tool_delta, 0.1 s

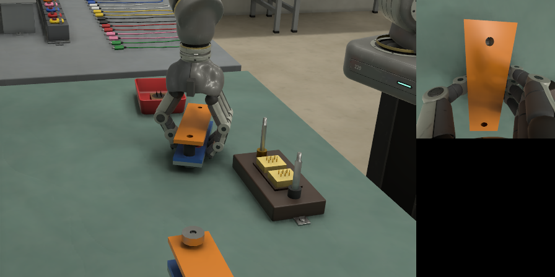R -4 521 1080, 2 100 1, 99 -2 -12, 51, tips 0 -38 176, 30 36 178, 0 36 178, -30 36 178. Camera 552, 2 43 90, 100 -5 0

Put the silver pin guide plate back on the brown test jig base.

R500500497500500500484t500534488i500482495m500481496r500482495
